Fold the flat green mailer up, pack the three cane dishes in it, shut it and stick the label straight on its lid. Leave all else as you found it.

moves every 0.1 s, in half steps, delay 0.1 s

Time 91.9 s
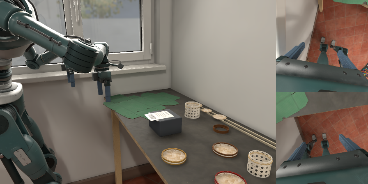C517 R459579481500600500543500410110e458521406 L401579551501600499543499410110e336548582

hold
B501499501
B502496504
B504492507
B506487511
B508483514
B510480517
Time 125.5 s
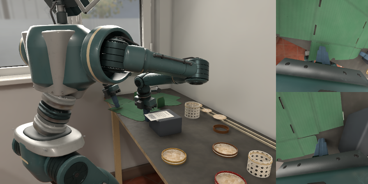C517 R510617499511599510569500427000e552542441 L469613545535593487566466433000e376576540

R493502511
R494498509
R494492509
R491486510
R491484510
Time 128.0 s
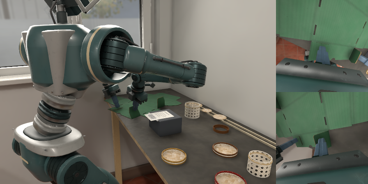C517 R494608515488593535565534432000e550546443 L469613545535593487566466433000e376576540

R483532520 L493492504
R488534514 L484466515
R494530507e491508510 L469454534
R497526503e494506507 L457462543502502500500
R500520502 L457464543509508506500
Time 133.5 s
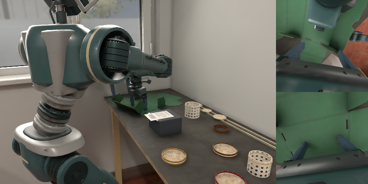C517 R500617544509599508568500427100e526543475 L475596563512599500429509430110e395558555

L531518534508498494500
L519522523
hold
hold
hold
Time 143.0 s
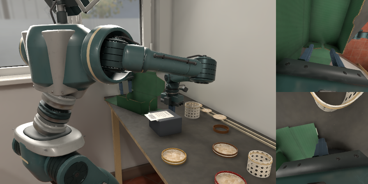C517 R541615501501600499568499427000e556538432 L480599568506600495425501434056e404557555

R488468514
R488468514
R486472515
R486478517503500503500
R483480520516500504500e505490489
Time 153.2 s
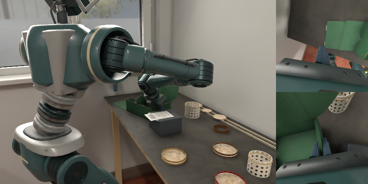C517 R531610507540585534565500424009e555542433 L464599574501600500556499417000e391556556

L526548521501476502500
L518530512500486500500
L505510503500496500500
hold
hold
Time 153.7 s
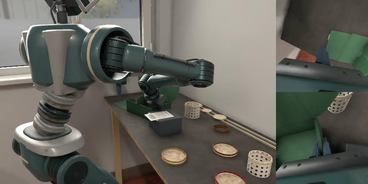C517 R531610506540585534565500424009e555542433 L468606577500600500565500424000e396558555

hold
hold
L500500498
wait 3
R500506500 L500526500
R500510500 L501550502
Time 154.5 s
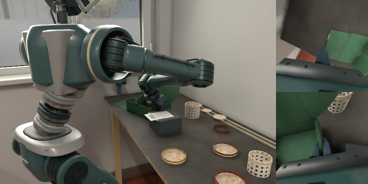C517 R531610506540585534565500424009e555542433 L468606577500600500565500424000e396559554

L502546500
L502530500
L500520500
L500514502
L500510502
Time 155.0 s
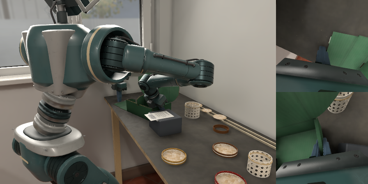C517 R531610506540585534564500424009e555542433 L468616577500600500565500424000e396562553

hold
hold
L502506499
L507502496
L510502492
L511502490
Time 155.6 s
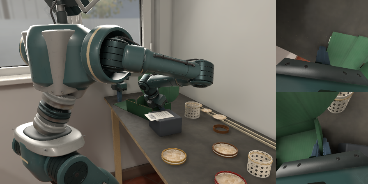C517 R531610506540585534565500424009e555543433 L469616576500600500565500424000e397562553

L509502490500500500500
L508502492
L508496494
L508488492
L510476492
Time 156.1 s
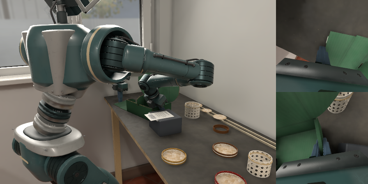C517 R531610506540585534564500424009e555542433 L470615575499600501565501424000e398562553

L511470490
L511468488
L513470487
L516472485
L516476483497500495500
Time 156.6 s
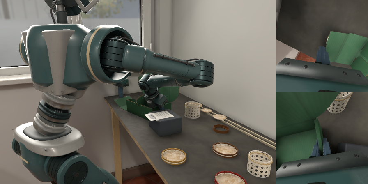C517 R531610506541585533564500423009e555542433 L471606573499600501565501424000e399560554

L517480480494500484500
L520482478490500473500e467504500
L520488478488500466500
L521496480486498466500
L520504484487496468500
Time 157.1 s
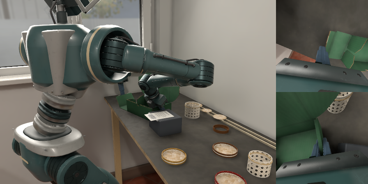C517 R531610506541585534564500423009e555543433 L476602569522597493564480426000e392562553

L520506486488496466500
L515510487488496466500
L513516487489494469500
L513524489488494472500
L511526488487496478500
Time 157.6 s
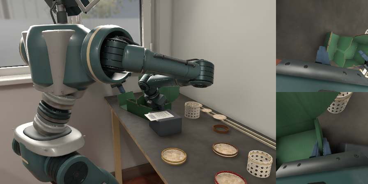C517 R531610506541585534564500423009e555543433 L479605565550585484558454433000e382568548

L514504485491498487500
L517488481495500495513
L519476480
L516470483498500500524
L519474482498500500500
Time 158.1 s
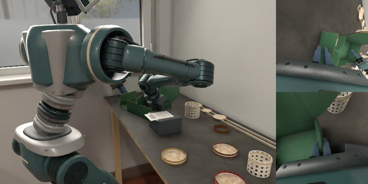C517 R531610506541585533564500423009e555543433 L483601561555581481555447436019e382569547

L522478479499500498518
L522484477
L522490477498500500500
L516494485
hold
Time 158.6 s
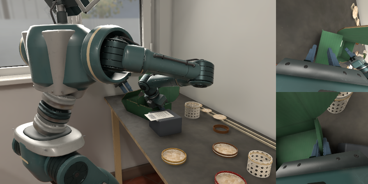C517 R531610506541585533564500423009e555543433 L488597555556580480555446436037e386570547

hold
hold
L514500485
L528498470499500498500
L536500463
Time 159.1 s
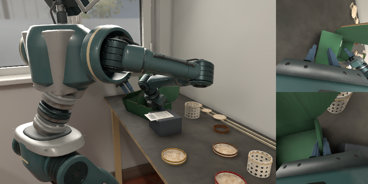C517 R531610506541585533564500423009e555543433 L491596552557580479554445437037e388570547

L534504463
L533510467
L527516472506498501500
L518518484517496506500
L512522495528494511495
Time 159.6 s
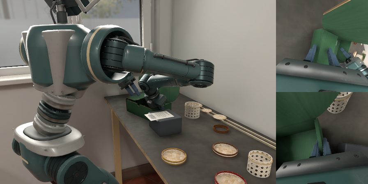C517 R531610506541585533564500423009e555543433 L498598544556581485556449434038e395573545

L507522504534492512500
L504520507536492511500
L502524507536496513500
L503528505536496513500
L503530505536498513500
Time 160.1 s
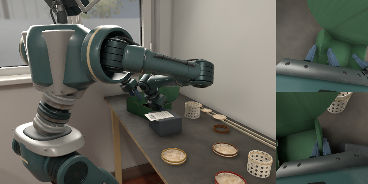C517 R531610506541585533564500423009e555543433 L500604545547587516564479426033e400573544

L503534505534498512494
L497532512524498510500
L493528513514500510494
L491522512
L496512509501500502496e497494505
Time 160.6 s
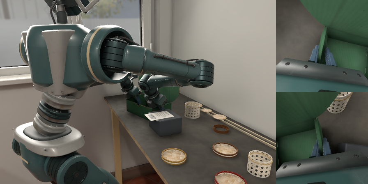C517 R531610506540585534564500423009e555543433 L499610546540585534565499424022e404574543

R500510502 L496506507
L497504505500500502494
hold
L499504504500498502494
hold
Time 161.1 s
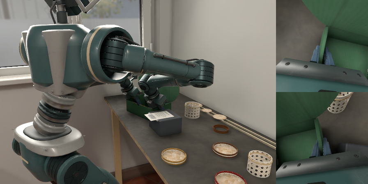C517 R531610506540585534564500423009e555543433 L499610547540585533565499424014e403574544

L500502502502500500495
hold
L502502500
hold
L502502500502498500497
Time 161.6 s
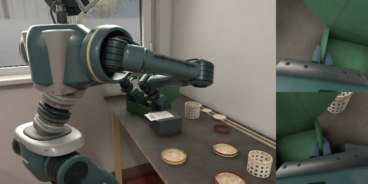C517 R531610506540585534564500423009e555543433 L498610547540585534565500424011e403573544

L502502500502498500497
L502502499502500500497
L502502499502500500497
hold
L504502499500498500497
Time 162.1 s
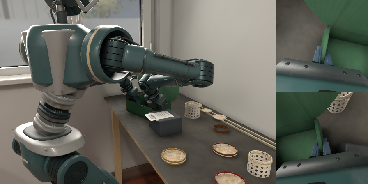C517 R531610506540585534564500423009e555543433 L498610547540585534565500424009e403573544

hold
hold
hold
hold
L504510499
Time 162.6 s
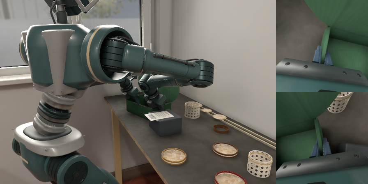C517 R531610506540585534564500423009e555543433 L498610547540585534565500424009e403574544

L504518499
L502524499
L502532499
L502540499
L500548500
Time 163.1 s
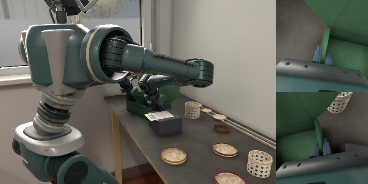C517 R531610506540585534564500423009e555542433 L498610548541584534565499424009e402574543

L500554500499500504508
L499556498
L500554498
L502544500
L501544502502498499500
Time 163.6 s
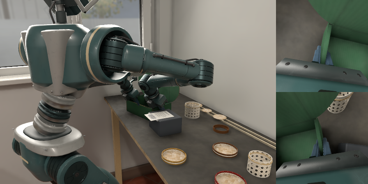C517 R531610506540585534564500423009e555543433 L498613547539586533565500424010e403574543

hold
hold
hold
hold
R496472493499500506536e508476492
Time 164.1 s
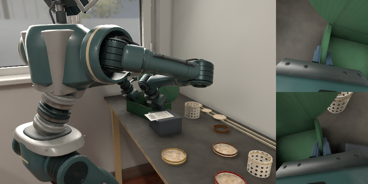C517 R531610506540585534564500423009e555543433 L498613547539586533565500424010e403574543

R492434484495498511500e515458479
R495414486493488513500e518446469
R500420490489478512500e513446470 L501542502
R505438497488470507500e510452474
R508458502487466501500e506466483
